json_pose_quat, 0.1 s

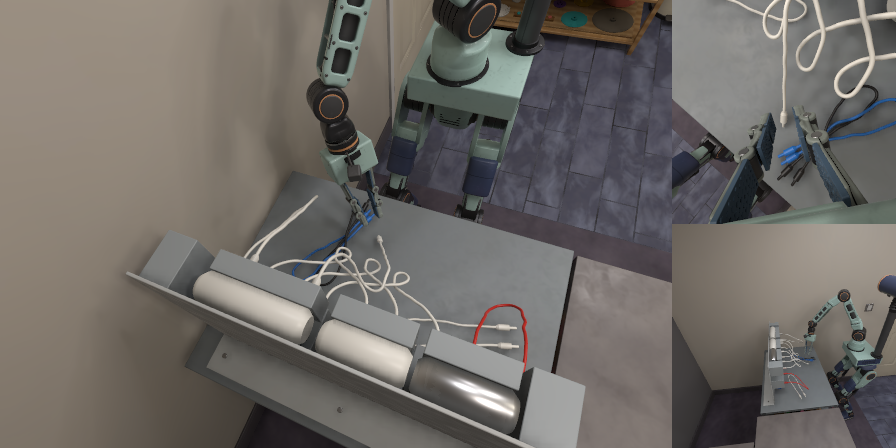R 462 -65 163, 21 31 -93, 81 -59 -1, 26. Base. Camera 858 149 948, -38 -30 -87, -40 90 -14
{"arm": {"position": [0.462, -0.065, 0.163], "rotation": [0.093, -0.875, -0.445, -0.168], "gripper": 0.026}, "base": [0.000, 0.000, 0.000]}

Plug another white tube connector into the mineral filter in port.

{"arm": {"position": [0.456, -0.070, 0.126], "rotation": [0.121, -0.913, -0.357, -0.156]}}
